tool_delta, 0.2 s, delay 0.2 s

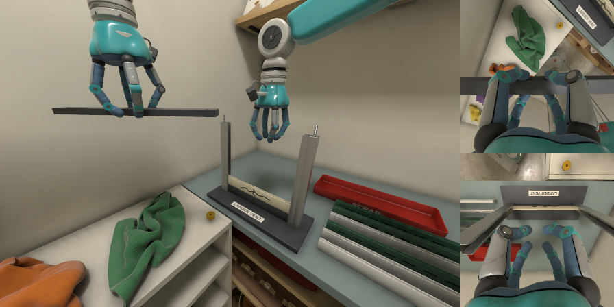R 102 105 406, -1 100 0, -5 0 100, 28, tips 0 -21 123, 20 0 123, 0 21 123, -21 0 123. L -177 27 297, 1 100 1, 79 -1 61, 37, tips 0 25 122, 25 0 122, 0 -25 122, -24 0 122. Base. Head -12 21. Camera 364, 0 36 93, 100 0 0

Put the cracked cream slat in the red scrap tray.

R510513600499500500501i500500500m500501500r499500500 L500500499500500500485t500480490i474508487m496524489r530508483
